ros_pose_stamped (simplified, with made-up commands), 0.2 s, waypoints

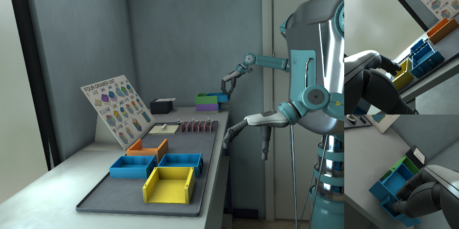R 297 -579 896, 9 -4 -99, 98 -20 10, 0, tips 16 42 124, 22 54 125, 5 53 126. L 388 243 883, 42 0 -91, -91 0 -42, 96, tips 15 12 123, 21 -106 124, 4 -106 125. Base. Camera 550 993 1184, 5 -97 -23, -100 -2 -9
right_pose: {position: {x: 0.2967, y: -0.5785, z: 0.8958}, orientation: {x: 0.773, y: 0.632, z: 0.023, w: 0.045}}
right_gripper: {position: 0.0000}
right_thumb: {thumb_x: 0.0155, thumb_y: 0.0420, thumb_z: 0.1242}
right_index: {index_x: 0.0217, index_y: 0.0536, index_z: 0.1251}
right_middle: {middle_x: 0.0049, middle_y: 0.0526, middle_z: 0.1258}
left_pose: {position: {x: 0.3878, y: 0.2431, z: 0.8828}, orientation: {x: -0.691, y: 0.690, z: -0.151, w: 0.154}}
left_gripper: {position: 0.0960}
left_thumb: {thumb_x: 0.0152, thumb_y: 0.0120, thumb_z: 0.1231}
left_index: {index_x: 0.0212, index_y: -0.1057, index_z: 0.1242}
left_middle: {middle_x: 0.0041, middle_y: -0.1062, middle_z: 0.1253}
base: {forward: 0.0000, left: 0.0000, turn_left: 0.000}

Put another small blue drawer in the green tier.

right_pose: {position: {x: 0.3336, y: -0.5896, z: 0.8910}, orientation: {x: 0.773, y: 0.632, z: 0.013, w: 0.053}}
right_gripper: {position: 0.0001}
right_thumb: {thumb_x: 0.0198, thumb_y: 0.0807, thumb_z: 0.1017}
right_index: {index_x: 0.0194, index_y: 0.0287, index_z: 0.1108}
right_middle: {middle_x: 0.0050, middle_y: 0.0346, middle_z: 0.1147}
left_pose: {position: {x: 0.3881, y: 0.2430, z: 0.8831}, orientation: {x: -0.692, y: 0.691, z: -0.148, w: 0.150}}
base: {forward: -0.0001, left: 0.0002, turn_left: 0.000}
